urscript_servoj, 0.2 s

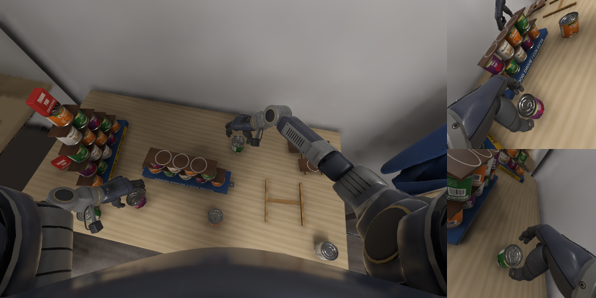R joints 33 38 -75 62 64 -48 -47, 515 -64 89, 0 0 -100, 47 88 0, 68, tips 15 5 124, 23 88 126, 6 88 125, -10 40 66, -22 39 59. L joints 107 66 -140 88 115 -27 -89, 271 338 71, 0 0 -100, -68 73 0, 68, tips 15 -5 124, 23 -88 125, 6 -88 125, -10 -41 66, -22 -39 60. Torso joints 691. Base. Head 0 63. Camera 96 1 812, 45 0 -89, 0 -100 0
servoj([0.5761, 0.6601, -1.3161, 1.0857, 1.1203, -0.8325, -0.8143]) # right
rq_move(74) # right
set_thumb([0.015, 0.005, 0.124]) # right
set_index([0.023, 0.088, 0.126]) # right
set_middle([0.006, 0.088, 0.125]) # right
set_ring([-0.010, 0.040, 0.066]) # right
set_little([-0.022, 0.039, 0.059]) # right
servoj([1.8625, 1.1504, -2.4362, 1.5436, 2.0052, -0.4719, -1.5466]) # left
rq_move(74) # left
set_thumb([0.015, -0.005, 0.124]) # left
set_index([0.023, -0.088, 0.125]) # left
set_middle([0.006, -0.088, 0.125]) # left
set_ring([-0.010, -0.041, 0.066]) # left
set_little([-0.022, -0.039, 0.060]) # left
set_torso([0.691])
set_base([0.000, 0.000, 0.0000])
set_head([-0.0016, 1.1002])

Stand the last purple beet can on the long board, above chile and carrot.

set_thumb([0.015, 0.005, 0.125]) # right
set_index([0.023, 0.089, 0.126]) # right
set_little([-0.021, 0.039, 0.058]) # right
servoj([1.8613, 1.1047, -2.4389, 1.4867, 2.0172, -0.4757, -1.5929]) # left
set_middle([0.006, -0.089, 0.125]) # left
set_little([-0.021, -0.039, 0.059]) # left
set_base([0.000, 0.000, -0.0001])
